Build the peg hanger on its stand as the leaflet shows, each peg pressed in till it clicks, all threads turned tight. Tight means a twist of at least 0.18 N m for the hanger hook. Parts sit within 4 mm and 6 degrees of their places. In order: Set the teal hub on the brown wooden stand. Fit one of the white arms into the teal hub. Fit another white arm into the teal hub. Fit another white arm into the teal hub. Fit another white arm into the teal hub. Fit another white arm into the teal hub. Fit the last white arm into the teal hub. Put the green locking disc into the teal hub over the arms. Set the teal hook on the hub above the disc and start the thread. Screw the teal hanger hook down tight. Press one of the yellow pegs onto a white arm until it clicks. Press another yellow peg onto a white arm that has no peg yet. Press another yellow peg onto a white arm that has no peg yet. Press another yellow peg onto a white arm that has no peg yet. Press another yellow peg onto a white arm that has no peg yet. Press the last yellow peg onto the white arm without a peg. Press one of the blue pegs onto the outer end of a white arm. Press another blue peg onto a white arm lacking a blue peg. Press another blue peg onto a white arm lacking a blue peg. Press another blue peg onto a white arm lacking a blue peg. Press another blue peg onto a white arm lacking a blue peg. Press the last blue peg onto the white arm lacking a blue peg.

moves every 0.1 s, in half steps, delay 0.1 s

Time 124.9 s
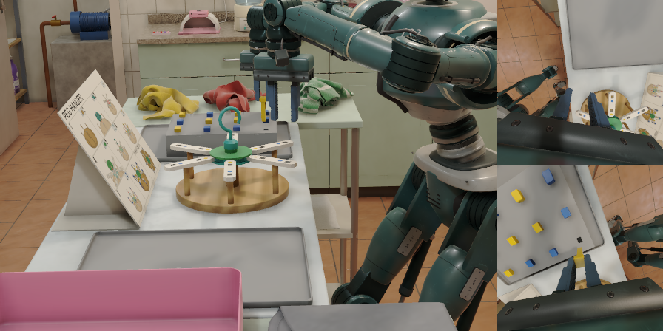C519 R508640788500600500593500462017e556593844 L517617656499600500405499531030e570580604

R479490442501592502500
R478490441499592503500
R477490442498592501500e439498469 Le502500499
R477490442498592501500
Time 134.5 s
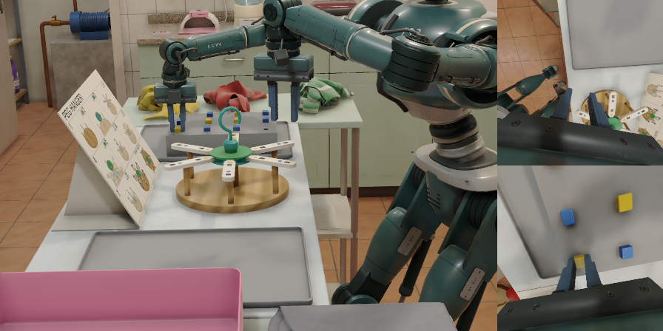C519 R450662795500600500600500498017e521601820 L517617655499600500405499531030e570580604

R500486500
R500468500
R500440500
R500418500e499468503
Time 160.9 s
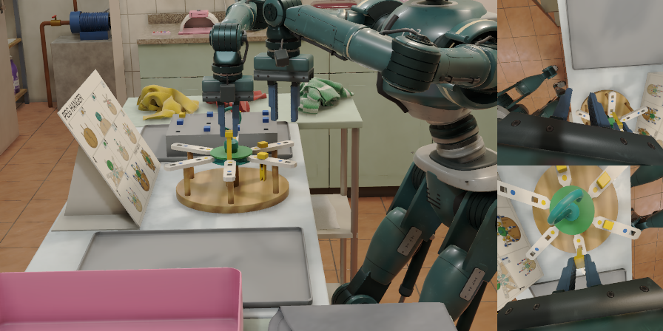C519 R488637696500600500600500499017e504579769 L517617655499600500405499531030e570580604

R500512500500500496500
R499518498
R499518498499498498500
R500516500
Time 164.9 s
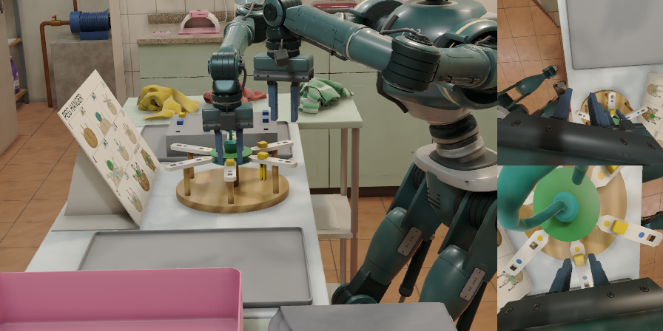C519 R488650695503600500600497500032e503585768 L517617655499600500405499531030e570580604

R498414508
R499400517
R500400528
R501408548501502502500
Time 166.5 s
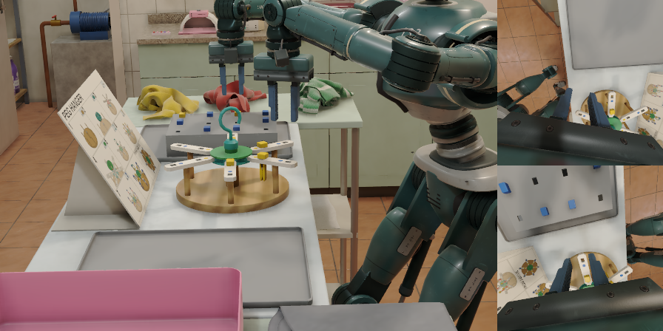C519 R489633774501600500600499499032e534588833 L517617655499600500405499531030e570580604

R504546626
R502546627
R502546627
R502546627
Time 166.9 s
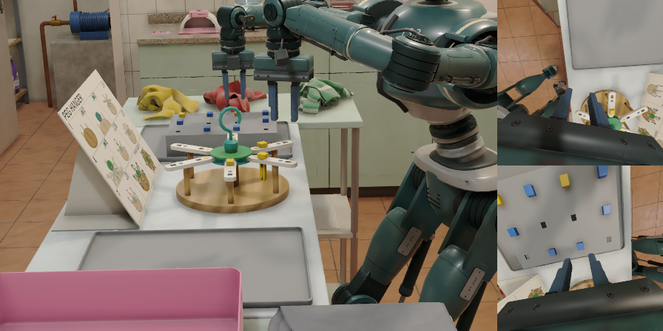C519 R490643802501600500600499499032e552595843 L517617655499600500405499531030e570580604

R503544625e561522517
R502542616e548518513
R500536600e535516507
R501526572e522506505
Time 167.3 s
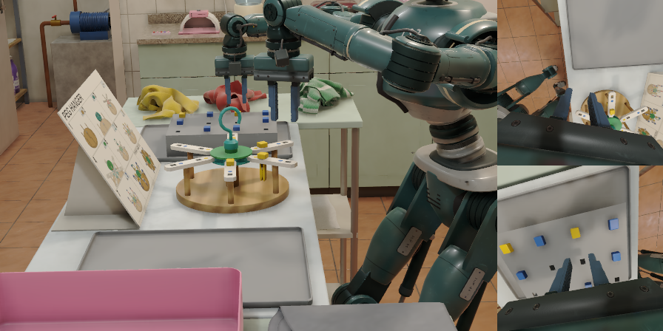C519 R491652827501600500600499499032e563599846 L517617656499600500405499531030e570580604

R500514542
R500506519500500500500
hold
hold
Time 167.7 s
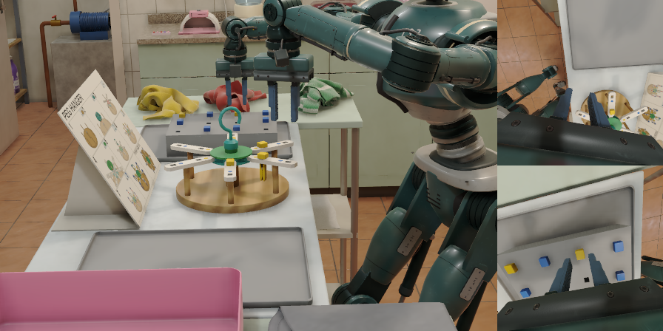C519 R491654832500600500600500499032e564599846 L517617655499600500405499531030e570580604

hold
hold
hold
R502502499
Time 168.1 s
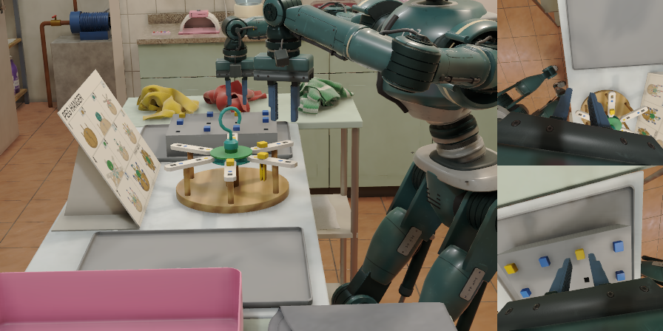C519 R491654832500600500600500499032e564599846 L517617655499600500405499531030e570580604

hold
hold
hold
R500508500
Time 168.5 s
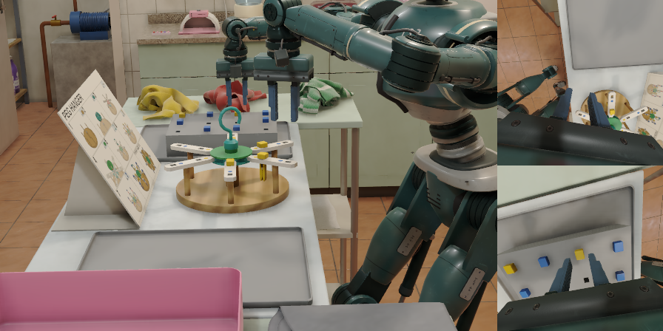C519 R491654832500600500600500499032e564599846 L517617655499600500405499531030e570580604

R500516500
R500526500500502500500
R500530500
R500526500
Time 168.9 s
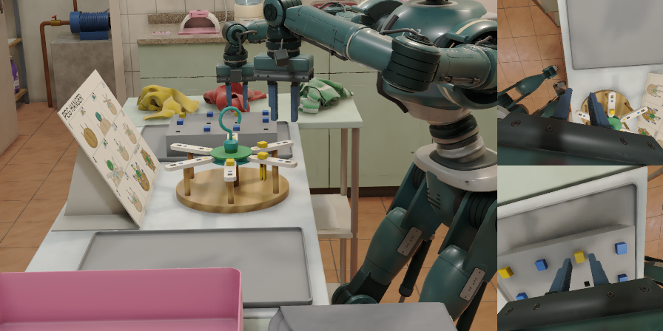C519 R491659832500600500600500498032e564599846 L517617655499600500405499531030e570580604

R500520500
hold
R500504500500500500468
hold
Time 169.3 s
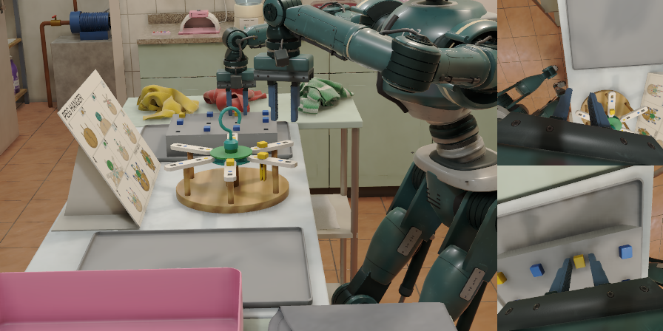C519 R491662832500600500600500498030e564598846 L517617655499600500405499531030e570580604

hold
hold
hold
hold
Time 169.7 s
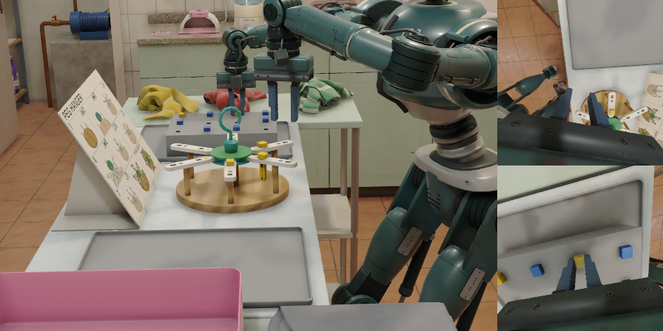C519 R491662832500600500600500498017e564598846 L517617655499600500405499531030e570580604

R500496500
R500484500
R500466500
R500436500
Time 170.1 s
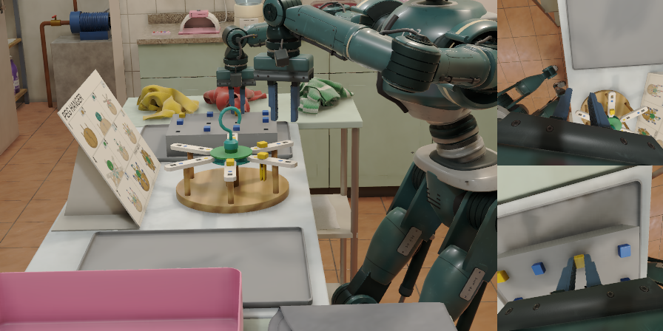C519 R491658832500600500600500498017e564598846 L517617655499600500405499531030e570580604

R499416498
R497422483500504500500
R494442464500510500500
R488464430502518499500
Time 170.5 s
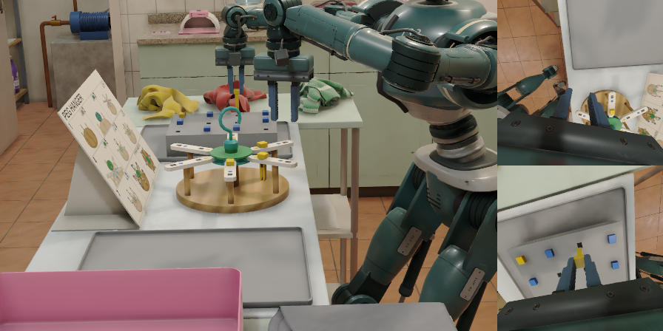C519 R490643829500600500600500495017e563598846 L517617655499600500405499531030e570580604

R482478396500524500500
R478484375500528500500
R479486368500532500500
R478486364498532501500
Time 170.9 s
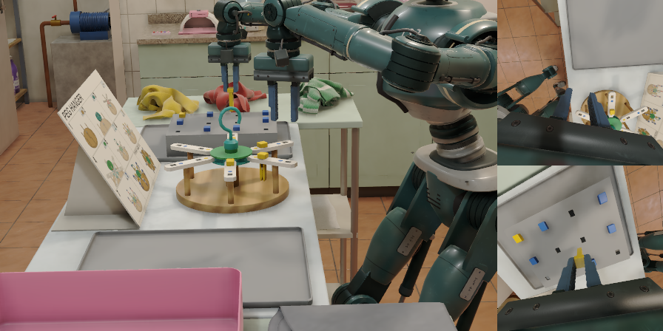C519 R486639804501600500597500475017e549594842 L517617655499600500405499531030e570580604

R477484362499532503500e417468455 Le500500500
R478484364499534503500
R477482365499534503500
R478486364498532501500
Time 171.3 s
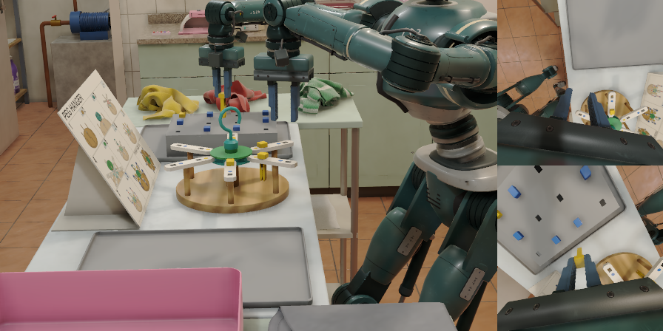C519 R481635774500600501588500452017e530587830 L517617655499600500405499531030e570580604

R477484365498532501500
R477484365498534501500e425468403
R478484364498534501500e434466395
R478482364499532503500
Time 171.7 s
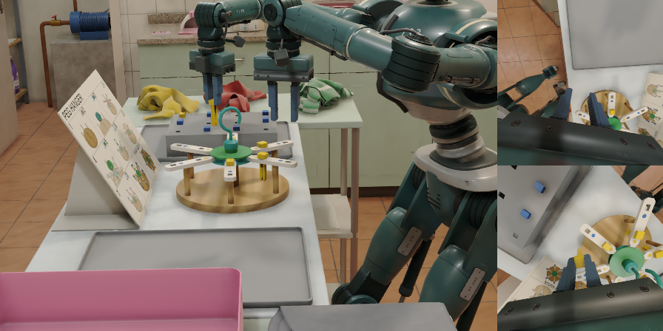C519 R476632745501600500574500432017e514581809 L517617655499600500405499531030e570580604

R477484365499532503500
R477486369498532501500
R479490377498530501500
R483512403499522503500
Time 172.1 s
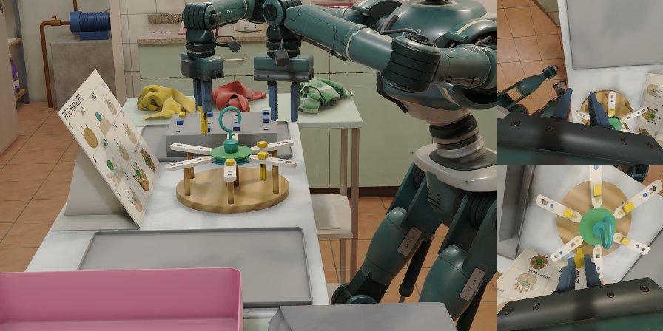C519 R472629716501600500556500417017e505577783 L517617655499600500405499531030e570580604

R488534433499516503500
R492542467
R496536489498504501500
R499522498
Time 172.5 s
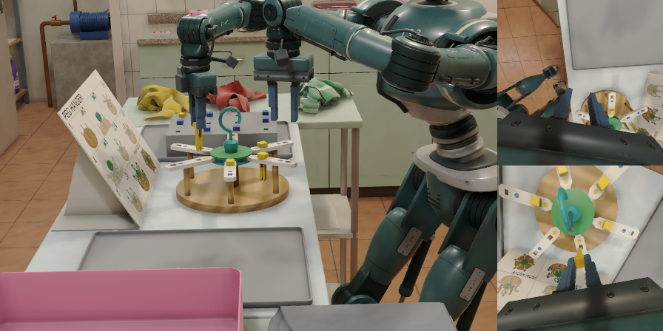C519 R470636707500600500549500413017e504581774 L517617655499600500405499531030e570580604

hold
hold
hold
hold
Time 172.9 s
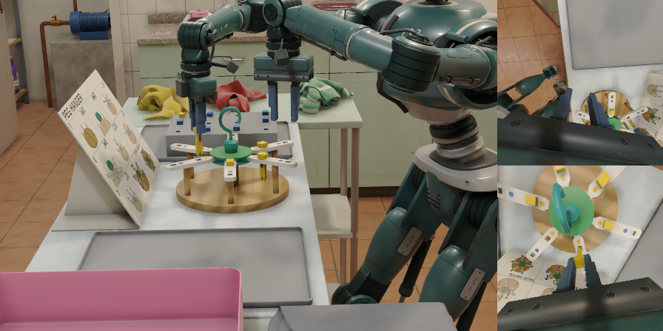C519 R470637707500600500549500413017e504581774 L517617655499600500405499531030e570580604

hold
R498500501
hold
hold
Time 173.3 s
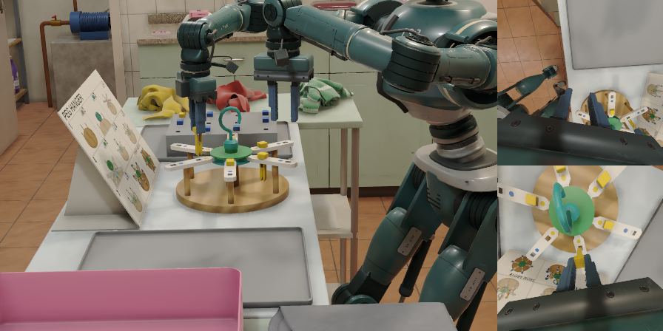C519 R470637707500600500549500413017e504581774 L517617655499600500405499531030e570580604

hold
R497504499498498497500
R497510499497496495500
R499516498499498494500
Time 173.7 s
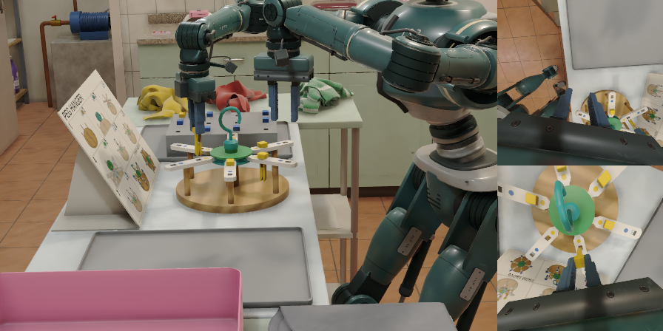C519 R470638707502600499550498413017e503582774 L517617655499600500405499531030e570580604

R499516498
R499516498
R500514500
hold
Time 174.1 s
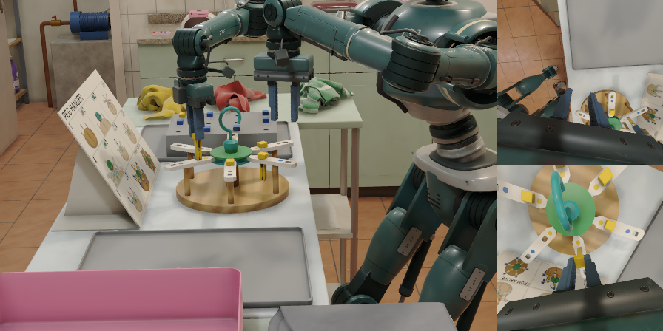C519 R469642706503600499550497413017e503584773 L517617655499600500405499531030e570580604

hold
hold
R500512500
R502526499
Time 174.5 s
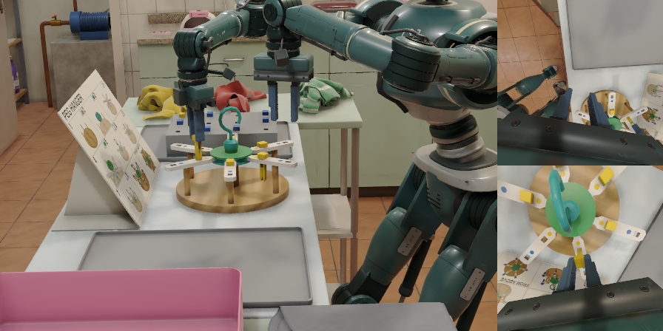C519 R470643707503600499550497413017e503585773 L517617655499600500405499531030e570580604

R502544499
R502552499
R502548499
R499536498
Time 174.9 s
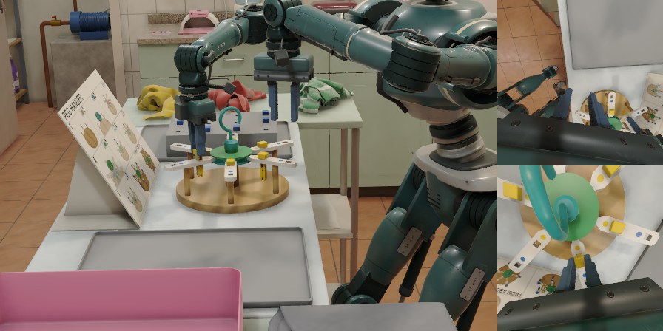C519 R470652706503600499550497413017e503589773 L517617655499600500405499531030e570580604

R500528500
R500528500
R502530499499498498500
hold
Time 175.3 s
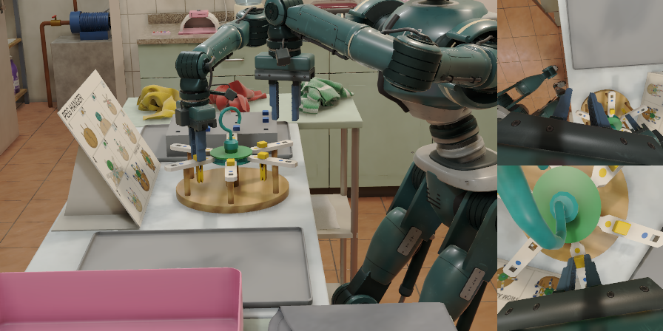C519 R470654706502600498550497413017e503590773 L517617656499600500405499531030e570580604

R500524500e500504500
R500518500
R500510500
R500504500
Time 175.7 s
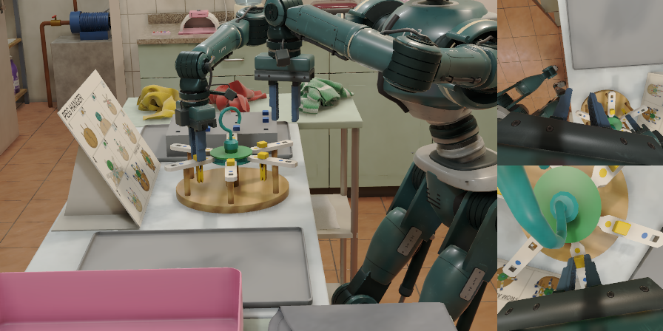C519 R470654706503600498550497414017e503589773 L517617656499600500405499531030e570580604

R500500500
R500498500
R500494500
R500492500
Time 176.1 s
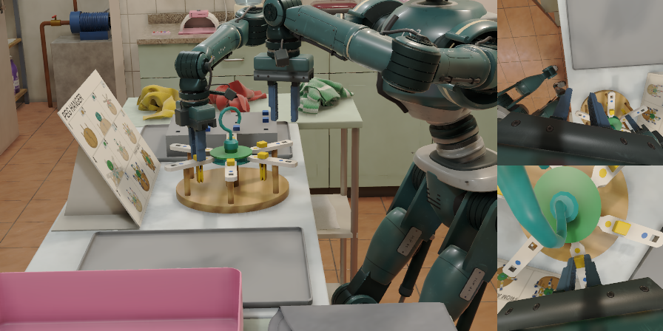C519 R470653706503600498551497414017e503589773 L517617655499600500405499531030e570580604

hold
hold
hold
R500500500
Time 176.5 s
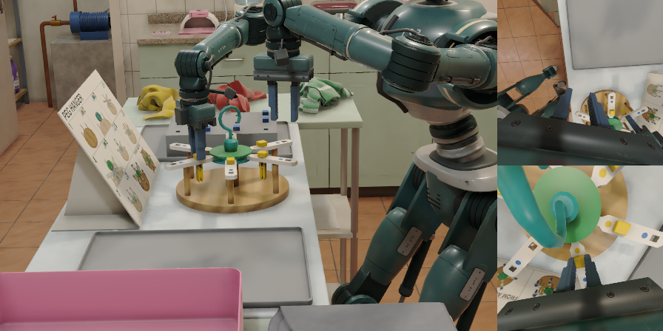C519 R470653706503600498551497414017e503589773 L517617655499600500405499531030e570580604

R500504500502500499515
R502504499
hold
R501502502
